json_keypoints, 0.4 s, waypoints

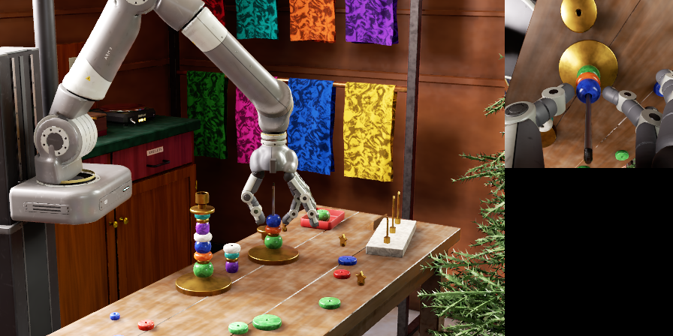R 537 109 105, 0 0 -100, 98 17 0, 39, tips 0 -33 176, 30 97 175, 0 29 178, -30 97 175. Camera 934 -1740 669, -23 95 -23, 97 24 0
{"arm": {"points": [536.6, 108.9, 225.4, 508.0, 103.8, 105.3, 566.0, 114.1, 105.5], "thumb": [0.0, -32.7, 176.1], "index": [30.3, 97.4, 174.8], "middle": [0.0, 29.5, 178.1], "ring": [-30.3, 96.7, 175.1]}}

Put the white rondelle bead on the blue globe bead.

{"arm": {"points": [536.7, 109.4, 229.2, 505.1, 103.2, 109.2, 569.2, 115.0, 109.3], "thumb": [0.0, -36.1, 176.1], "index": [30.3, 121.5, 159.2], "middle": [0.0, 33.7, 178.1], "ring": [-30.3, 120.7, 160.5]}}
